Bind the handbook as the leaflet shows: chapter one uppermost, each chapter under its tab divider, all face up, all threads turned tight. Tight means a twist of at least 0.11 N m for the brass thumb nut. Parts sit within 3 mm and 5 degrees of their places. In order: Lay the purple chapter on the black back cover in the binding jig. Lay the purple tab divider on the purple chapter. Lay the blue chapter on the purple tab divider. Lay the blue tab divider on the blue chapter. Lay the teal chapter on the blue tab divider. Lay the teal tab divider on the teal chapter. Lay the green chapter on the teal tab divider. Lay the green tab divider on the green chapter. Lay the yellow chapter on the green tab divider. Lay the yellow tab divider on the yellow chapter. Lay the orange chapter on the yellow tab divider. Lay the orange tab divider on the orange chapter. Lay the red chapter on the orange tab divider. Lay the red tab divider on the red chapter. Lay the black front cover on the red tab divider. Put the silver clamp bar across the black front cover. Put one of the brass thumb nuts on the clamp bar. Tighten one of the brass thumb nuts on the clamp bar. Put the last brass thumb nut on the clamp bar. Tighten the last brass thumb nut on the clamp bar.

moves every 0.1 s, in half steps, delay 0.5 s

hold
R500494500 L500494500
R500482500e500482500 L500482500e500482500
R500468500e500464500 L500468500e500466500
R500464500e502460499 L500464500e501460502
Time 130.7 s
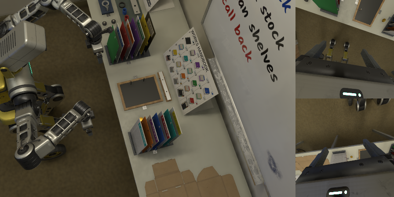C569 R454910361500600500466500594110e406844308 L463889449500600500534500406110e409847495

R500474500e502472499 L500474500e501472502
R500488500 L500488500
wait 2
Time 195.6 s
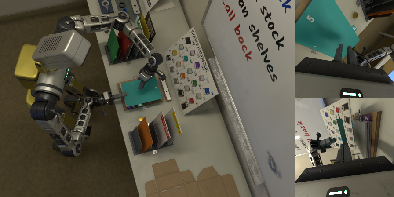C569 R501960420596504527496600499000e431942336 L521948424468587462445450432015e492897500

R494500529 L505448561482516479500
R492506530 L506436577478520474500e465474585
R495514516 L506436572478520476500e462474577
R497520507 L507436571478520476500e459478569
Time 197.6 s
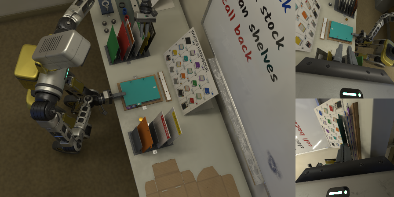C569 R500970425596505527496600498000e432945343 L522908490498570429405477480015e452883545

L489510535
L495506514
L498502504
hold
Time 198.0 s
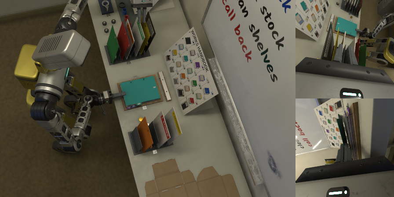C569 R500970425596505527496600498000e432945343 L519910512506568427406480474015e444880548

hold
L498522497
L494544495
L491552494
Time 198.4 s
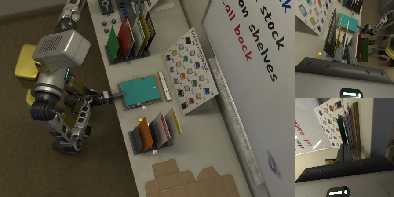C569 R500970425596505527496600498000e432945343 L517911519506568427406480474015e443879548

R500500500 L491546494
L492530496
hold
hold
R500500500502500499510 L501500502500498500485
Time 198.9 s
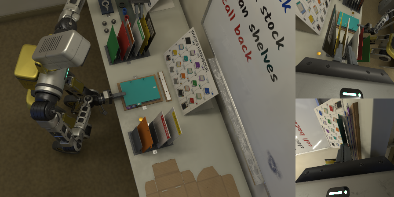C569 R500970425596505527496600498000e432945343 L516917518506568427406479474015e442879548

R500500500502500499509
R500500500500500500500 L500500500500500500500
hold
R498500497 L503496498
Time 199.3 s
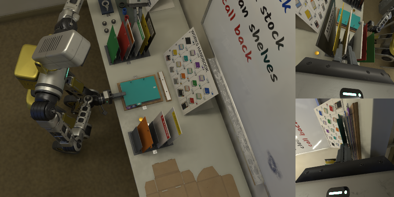C569 R500970425596505527496600498000e432945343 L515922518506568427406480474015e441879549

R485500483 L511472487
R474496472500500497500 L520448473
R477486475504498492500 L527450446
R485476486508498484503 L530468419
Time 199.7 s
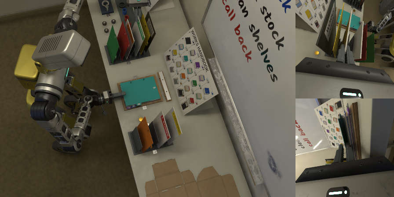C569 R500970425596504527496600499009e431945343 L515922518506568427406479473004e441879549

R496466498513498473500 L533480402e536510491
R504458505517496468503 L534486397e541512485
R503452508517496465500 L530486394498500501500e546514482
R499452508517496465500 L525488395498498504500e546516479
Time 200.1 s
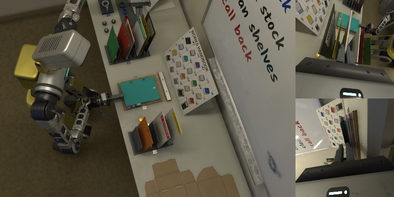C569 R496969421596501528498600500009e429944339 L519915512506568427406479473004e444880548

R494454505517496465500 L512484397497496510500e542510479
R490456500517496465505 L496482399497494517500
R484458499517496465500 L481478402496490525500
R482460499517496465500 L471474405493488532500
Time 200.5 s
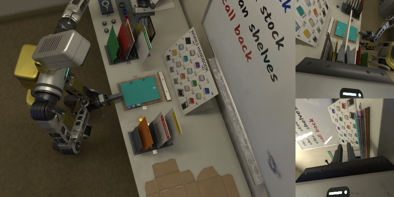C569 R496960421593478529520597511015e431944340 L525911490506568427406479473004e452883545

R478464494519496464500 L464474410494488536500
R474468492518496467504 L463474408494488536500
R474472492517496468500 L463474405494486536500
R477474492514496472500 L467474413495486534500e536498471
